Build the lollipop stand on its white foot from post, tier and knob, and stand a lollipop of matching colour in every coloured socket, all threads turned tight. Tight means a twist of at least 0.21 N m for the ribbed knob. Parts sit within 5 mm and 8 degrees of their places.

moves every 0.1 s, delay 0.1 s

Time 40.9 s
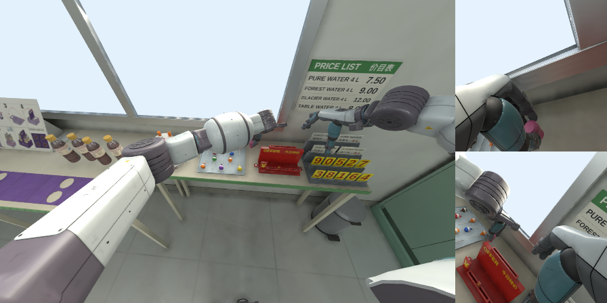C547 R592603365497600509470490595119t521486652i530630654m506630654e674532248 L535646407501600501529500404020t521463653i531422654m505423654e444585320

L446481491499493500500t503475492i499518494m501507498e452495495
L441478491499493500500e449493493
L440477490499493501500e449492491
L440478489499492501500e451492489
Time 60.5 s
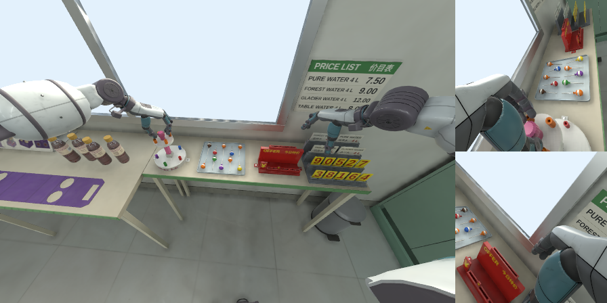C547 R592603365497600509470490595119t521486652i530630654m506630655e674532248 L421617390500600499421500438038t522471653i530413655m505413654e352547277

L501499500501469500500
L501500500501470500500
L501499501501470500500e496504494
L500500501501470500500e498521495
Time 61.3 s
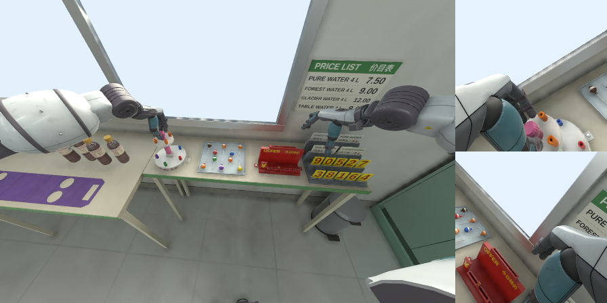C547 R592603365497600509470491595119t521486652i530630654m506630655e674532248 L422617391502600499503499400038t522471653i530413655m505413654e350551273

L500499502500446502500
L500500502500444502500t500497500i499505500m500504500
L500501501499443502500t500495500i499506500m500505500
L500500501499447502500i500506500m500505500e540512541
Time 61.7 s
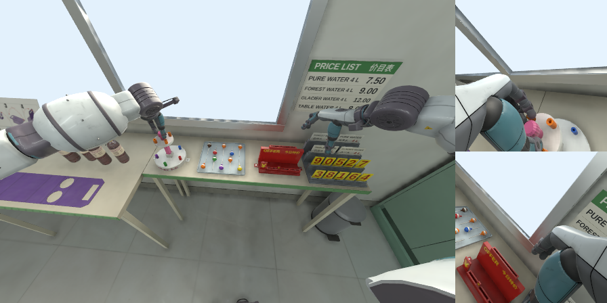C547 R592603365497600509470491595119t521486652i530630654m506630655e674532248 L421617391503600501571498430034t522470653i530415655m505415655e359562283

L500501500498454502500t500496501i500505500m500505500e535500536
L499501499498468502500m500504500e524489527
L499499499499484502500t500496500e512486515
L500499499499504502500t500497499i500503499e498482502
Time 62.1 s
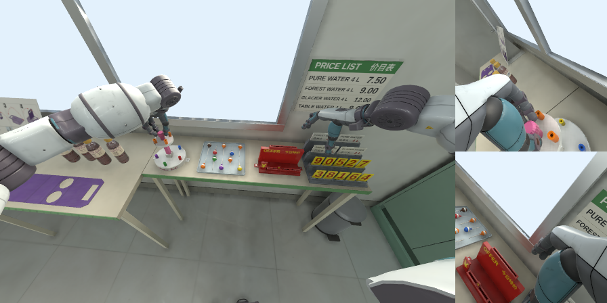C547 R592603365497600509470491595119t521486652i530630654m506630654e674532248 L421617391502600501598498479024t522466654i530421655m505420655e372563296

L500499500499522501500t500494498i500506498m500502499
L500500500499538500500e472484477
L500501498500549499500i500505499m501503499e464493465
L501499498500555499500t500495499
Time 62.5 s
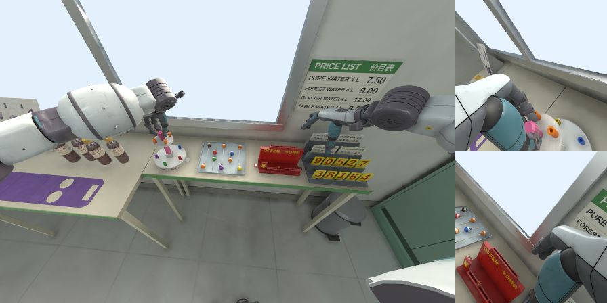C547 R592603365497600509470491595119t521486652i530630654m506630654e674532248 L421617391500600500584499446021t522464653i530423654m505421654e367556293

L500499498501558499500t499493498i500504499
L500500498501556499500m500503499e469494459
L500500497501552498500t499494499
L500500498500548498500t499495499e482478477
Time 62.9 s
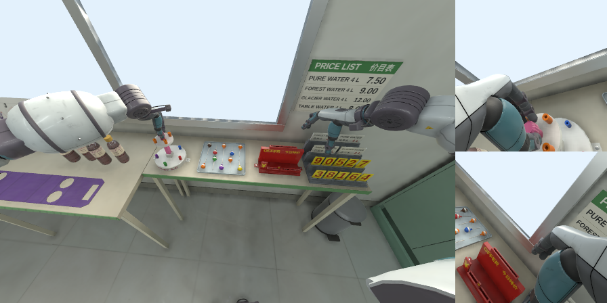C547 R592603365497600509470490595119t521486652i530630654m506630654e674532248 L422617391499600499521500402021t523464653i530424654m506421654e354555278

L500500499500541498500i500503499e489469488
L499498500501535498500i500502500e494475494
L499499500500532498500t499496499e497486497
L499500500500532498500
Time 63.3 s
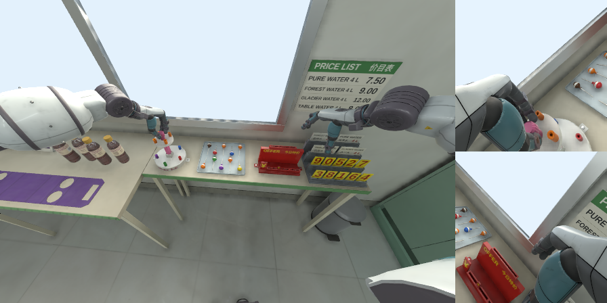C547 R592603365497600509470490595119t521486652i530630654m506630654e674532248 L422617390500600500465500406021t523464653i530424654m506421654e349545272

L499499500500532499500m500502499
L499499500500532499500t499497499
L499499500500533499500i500501499
L500500500500536499500e513513517
